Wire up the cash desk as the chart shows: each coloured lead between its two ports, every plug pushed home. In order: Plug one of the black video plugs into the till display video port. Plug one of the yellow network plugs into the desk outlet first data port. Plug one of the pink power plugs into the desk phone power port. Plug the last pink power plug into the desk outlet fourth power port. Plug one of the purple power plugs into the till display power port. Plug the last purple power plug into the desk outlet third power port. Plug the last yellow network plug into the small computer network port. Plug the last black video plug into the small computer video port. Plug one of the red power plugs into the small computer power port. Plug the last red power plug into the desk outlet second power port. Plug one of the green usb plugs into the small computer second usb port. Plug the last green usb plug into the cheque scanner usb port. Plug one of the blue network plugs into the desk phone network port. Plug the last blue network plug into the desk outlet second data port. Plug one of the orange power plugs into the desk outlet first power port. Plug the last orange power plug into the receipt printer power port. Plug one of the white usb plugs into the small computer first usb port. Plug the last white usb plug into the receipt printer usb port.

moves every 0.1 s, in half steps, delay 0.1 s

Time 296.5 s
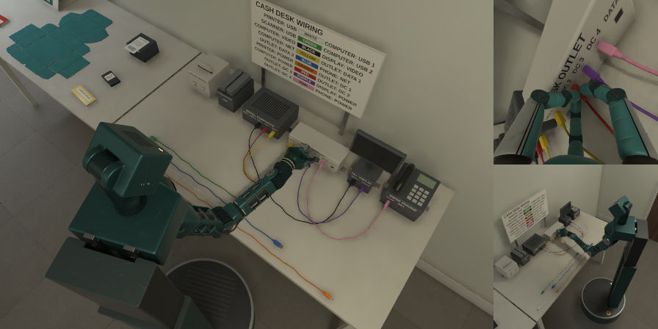C557 R557805453549564559459577451005t500499644i514508651m487508651e471783368

R471480462t500497502i499499500
R478476465t500490505i501501501m499500501
R489476472t500488506i502501502m498501501
R498484484t500489505i502501501
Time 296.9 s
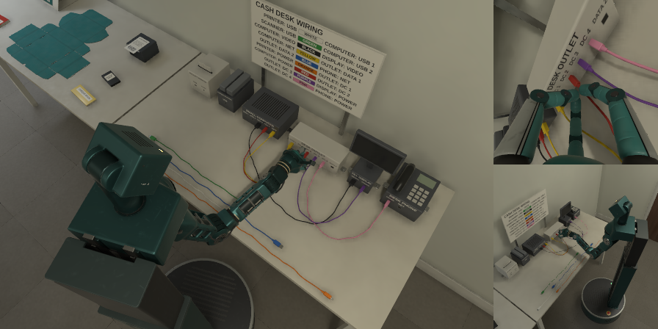C557 R552801446549564560459577451007t500495646i513508651m487508651e465787363

R501496494t500493504i502501501
Rt500495502
Rm499501501
hold
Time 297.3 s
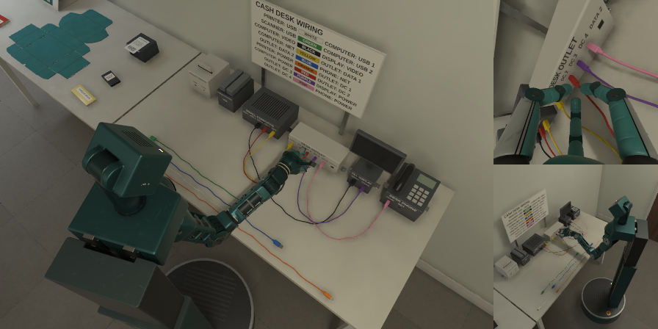C557 R552799444549564559459577451017t500483652i515509652m485509652e465787362

hold
hold
R500498502
hold
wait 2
